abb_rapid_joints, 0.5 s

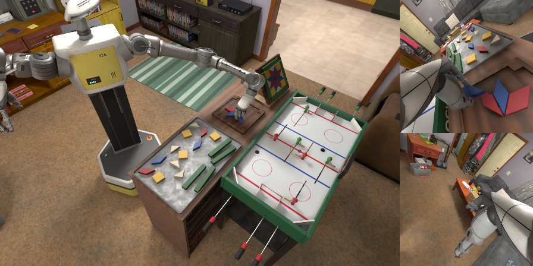R joints 90 115 -55 134 -85 89 -113, 376 -367 437, 0 0 -100, 91 -42 0, 104, tips 9 -10 133, 25 112 135, 7 113 135, -11 113 131. L joints 20 68 -5 61 103 -89 -83, 517 659 78, 1 -1 -100, -42 91 -2, 18, tips 15 -26 134, 17 -74 136, 7 -48 70, -11 -45 62. Torso joints 747. Base. Camera 1293 -21 1129, -56 30 -77, 46 89 0
T_ROB_R: MoveAbsJ [90.2,115.1,-54.6,134.2,-85.2,89.2,-112.5], vmax, fine, tool0;
T_ROB_R: g_MoveTo 103.7;
T_ROB_R: Set_thumb [8.8,-10.0,133.1];
T_ROB_R: Set_index [24.9,112.3,134.9];
T_ROB_R: Set_middle [6.5,112.7,135.3];
T_ROB_R: Set_ring [-11.4,113.1,131.3];
T_ROB_L: MoveAbsJ [20.4,67.9,-5.2,61.5,103.0,-88.9,-83.1], vmax, fine, tool0;
T_ROB_L: g_MoveTo 18.4;
T_ROB_L: Set_thumb [14.6,-26.4,133.8];
T_ROB_L: Set_index [16.5,-73.6,135.6];
T_ROB_L: Set_middle [7.0,-48.4,70.0];
T_ROB_L: Set_ring [-10.8,-45.4,62.1];
Set_torso [747.2];
Set_base [0.0,0.0,0.0];

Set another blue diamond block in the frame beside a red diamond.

T_ROB_R: MoveAbsJ [90.2,115.1,-54.6,134.2,-85.2,89.3,-112.5], vmax, fine, tool0;
T_ROB_L: MoveAbsJ [23.4,67.0,-5.2,48.5,100.5,-89.2,-89.6], vmax, fine, tool0;
T_ROB_L: g_MoveTo 3.3;
T_ROB_L: Set_thumb [14.5,-32.7,132.7];
T_ROB_L: Set_index [16.5,-67.7,133.9];
T_ROB_L: Set_middle [7.0,-47.9,70.3];
T_ROB_L: Set_ring [-10.8,-45.9,62.2];
Set_base [0.0,-0.1,0.0];
